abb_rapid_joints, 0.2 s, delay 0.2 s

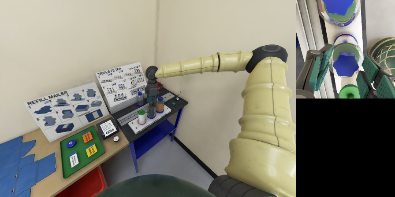R joints 122 48 57 116 106 74 151, 658 -206 980, 0 1 -100, -100 3 0, 52. Torso joints 605. Base. Head -16 39. Camera 133 -25 1465, 75 -22 -63, -28 -96 0
MoveAbsJ [122.3,48.3,56.8,116.2,106.1,74.0,151.1], vmax, fine, tool0;
g_MoveTo 52.3;
Set_torso [605.1];
Set_base [0.0,0.0,0.0];
Set_head [-16.4,38.9];

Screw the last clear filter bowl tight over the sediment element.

MoveAbsJ [122.7,48.5,58.2,115.8,107.0,75.6,149.3], vmax, fine, tool0;
g_MoveTo 52.0;
